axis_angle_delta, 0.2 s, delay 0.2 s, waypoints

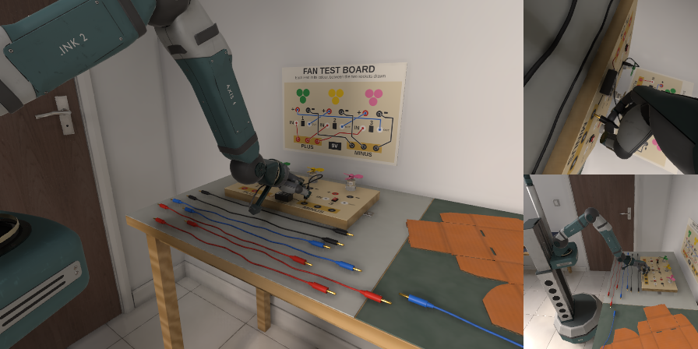R 662 -284 56, 38 -78 -50, 90 44 1, 0, tips 17 36 106, 19 55 108, 7 44 63. Base. Camera -124 -415 364, 90 30 -31, 31 -95 -3

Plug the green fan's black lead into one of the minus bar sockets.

position: -0.2 0.5 -0.2; rotation: 0.15 0.25 -0.96 0.7; gripper: 0.1; thumb: 0.2 1.3 -0.7; index: 0.3 -1.4 -0.9; middle: 0.0 0.0 0.0
base: 0.0 0.0 0.0
